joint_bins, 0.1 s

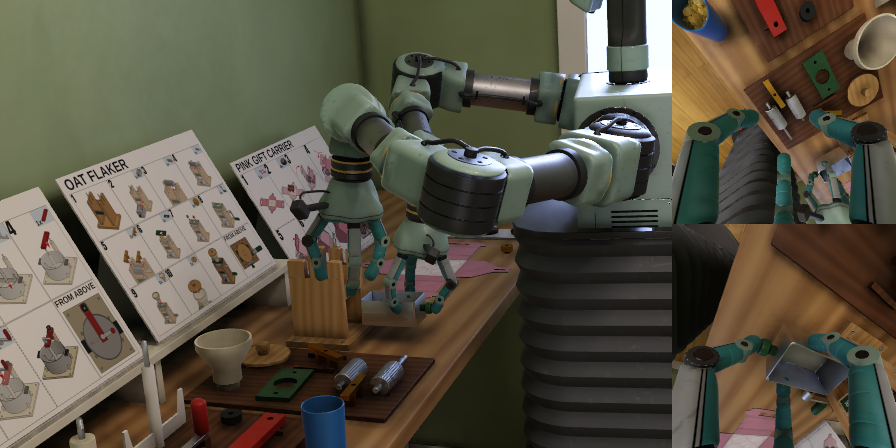R joints 103 0 -110 113 -119 84 -83, 385 63 70, 17 -2 -99, 98 -14 17, 61, tips 0 -37 146, 34 19 146, -34 19 146. L joints 101 66 -83 120 -124 120 5, 424 331 201, 12 -2 -99, 98 -15 12, 65, tips 0 41 147, 35 -20 147, -35 -20 147. Torso joints 374. Base. Camera 17 1798 670, 27 -93 -25, -96 -25 -9

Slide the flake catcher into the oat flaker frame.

128 128 128 127 128 128 128 83 128 128 128 128 128 128 128 128 128 128 128 128 128 128 128 128 118 128 128 128 128 128 128 128 128 128 128 128 128 128
